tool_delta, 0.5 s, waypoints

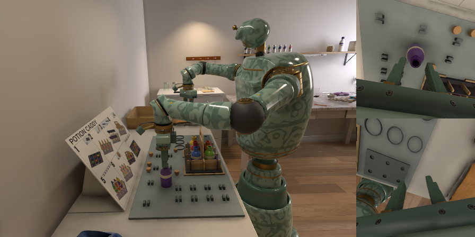R 55 313 1182, 1 100 0, -58 1 81, 42. L -59 379 680, 0 100 0, 0 0 100, 42. Base. Camera 496, -1 30 95, 100 3 0

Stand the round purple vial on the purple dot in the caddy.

R500500500500500502500 L500500518500500500500 B500500500
